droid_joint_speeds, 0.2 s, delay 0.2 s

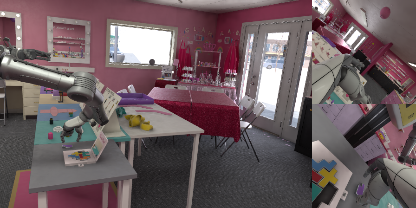R joints 68 43 -99 75 -42 61 38, 537 -84 863, 11 32 -94, -90 43 4, 38, tips 12 13 134, 17 88 136, 7 47 80, -11 43 71. L joints 9 49 26 121 -92 55 -117, 519 282 1290, 29 -94 -17, -96 -28 -9, 104, tips 9 10 133, 25 -112 135, 7 -113 135, -11 -113 131. Torso joints 798. Base. Camera -65 -1308 1371, 70 69 -21, 71 -70 7

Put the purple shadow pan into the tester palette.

[-0.04, -0.09, -0.01, -0.11, 0.00, 0.00, -0.04, 0.64, 0.000, 0.000, 0.000, 0.000, 0.000, 0.000, 0.000, 0.000, 0.000, 0.000, 0.000, 0.000, 0.00, 0.00, 0.00, 0.00, 0.00, 0.00, 0.00, 0.00, 0.000, 0.000, 0.000, 0.000, 0.000, 0.000, 0.000, 0.000, 0.000, 0.000, 0.000, 0.000, 0.000, 0.000, 0.000, 0.00]
